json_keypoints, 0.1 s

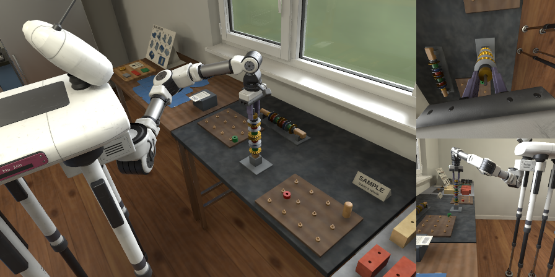R 735 6 267, 0 1 -100, -97 -26 0, 28. Base. Camera 167 -838 902, 31 75 -58, 88 -47 -13
{"arm": {"points": [734.8, 5.4, 386.7, 757.9, 12.3, 266.7, 711.7, -0.2, 266.7]}, "base": [0.0, 0.0, 0.000]}

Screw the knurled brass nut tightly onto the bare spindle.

{"arm": {"points": [734.9, 5.2, 386.7, 753.7, 10.7, 266.8, 716.3, 1.1, 266.7]}, "base": [0.0, -0.2, 0.000]}
